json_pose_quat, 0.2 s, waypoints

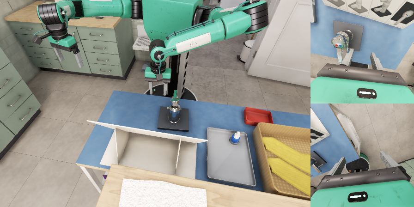R 700 -241 301, 0 0 -100, 0 -100 0, 110. L 602 164 187, 6 3 -100, 32 -95 -1, 54. Camera 1162 432 759, -61 -31 -72, -44 90 -1
{"right": {"position": [0.700, -0.241, 0.301], "rotation": [0.000, 1.000, 0.000, -0.002], "gripper": 0.110}, "left": {"position": [0.602, 0.164, 0.187], "rotation": [0.009, -0.986, -0.164, -0.032], "gripper": 0.054}}

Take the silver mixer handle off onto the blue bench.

{"right": {"position": [0.699, -0.240, 0.302], "rotation": [0.001, 1.000, 0.000, -0.001]}, "left": {"position": [0.588, 0.210, 0.196], "rotation": [0.019, -0.981, -0.163, -0.101], "gripper": 0.074}}
